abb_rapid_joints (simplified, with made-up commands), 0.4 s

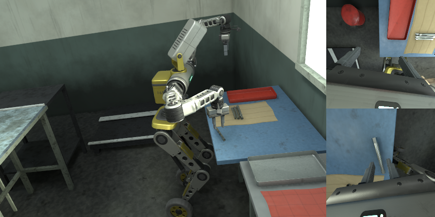R joints 123 76 -118 136 -82 87 -57, 299 -272 62, 0 0 -100, -90 -43 0, 34. L joints -2 132 33 105 -41 102 -146, 312 294 310, 0 0 -100, 0 -100 0, 110. Torso joints 335. Base. Camera 471 -1598 897, -30 84 -46, 95 26 -15
T_ROB_R: MoveAbsJ [123.2,75.7,-118.0,136.1,-81.5,87.4,-57.0], v10, fine, tool0;
T_ROB_R: g_MoveTo 33.9;
T_ROB_L: MoveAbsJ [-1.9,131.7,33.4,104.5,-41.0,101.8,-146.3], v10, fine, tool0;
T_ROB_L: g_MoveTo 110.0;
Set_torso [335.1];
Set_base [0.0,0.0,0.0];

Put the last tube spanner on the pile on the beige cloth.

T_ROB_R: MoveAbsJ [123.1,75.2,-117.9,135.9,-81.4,87.3,-56.9], v20, fine, tool0;
T_ROB_L: MoveAbsJ [-1.6,131.4,33.4,104.7,-41.0,102.0,-146.3], v10, fine, tool0;
Set_base [1.1,-0.1,0.2];
